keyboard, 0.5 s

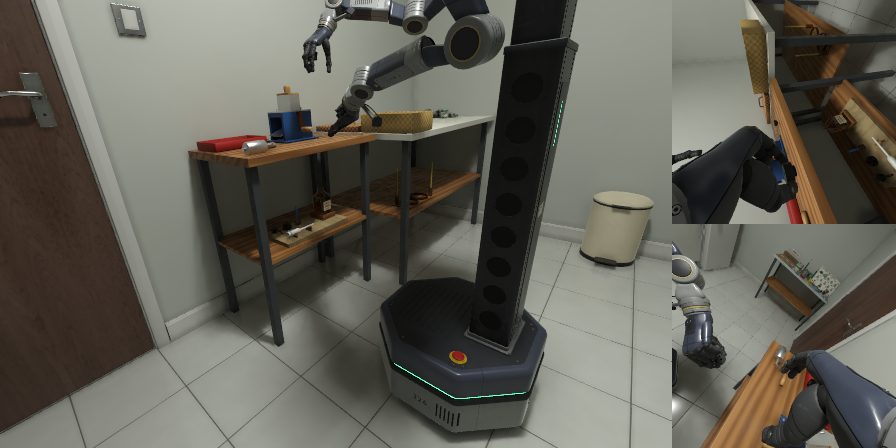R -52 -116 1249, 0 100 0, -68 0 -74, 78, tips 15 0 124, 24 93 125, 6 93 125, -10 40 66, -21 39 60. L -10 89 1095, -73 57 38, -46 0 -89, 13, tips 15 -27 124, 15 -65 125, 7 -45 63, -10 -43 56, -22 -42 51. Base. Camera 950, -2 37 93, 100 6 0

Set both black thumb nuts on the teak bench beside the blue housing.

R> x1 L> x13 B 122 -16 0.1
